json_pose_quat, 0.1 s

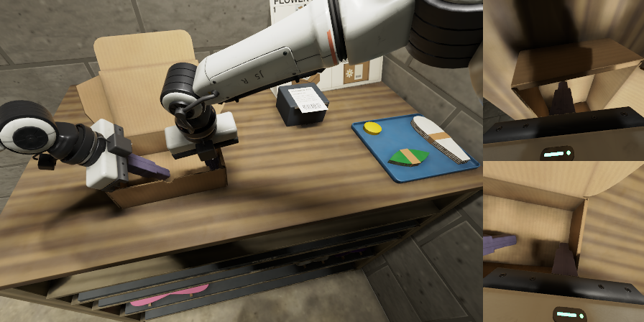R 490 46 837, 25 -6 -97, 20 -97 11, 0. L 471 169 839, 29 -46 -84, 94 28 17, 0. Base. Head -3 50. Camera 143 -4 1264, 64 -3 -76, -5 -100 0
{"right": {"position": [0.490, 0.046, 0.837], "rotation": [0.043, 0.986, 0.106, 0.121], "gripper": 0.000}, "left": {"position": [0.471, 0.169, 0.839], "rotation": [0.264, 0.592, 0.755, -0.096], "gripper": 0.000}, "base": [0.000, 0.000, 0.000], "head": [-0.053, 0.873]}

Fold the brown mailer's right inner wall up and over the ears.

{"right": {"position": [0.494, 0.041, 0.829], "rotation": [0.047, 0.986, 0.106, 0.118]}, "left": {"position": [0.479, 0.158, 0.850], "rotation": [0.266, 0.588, 0.754, -0.121]}, "head": [-0.051, 0.872]}
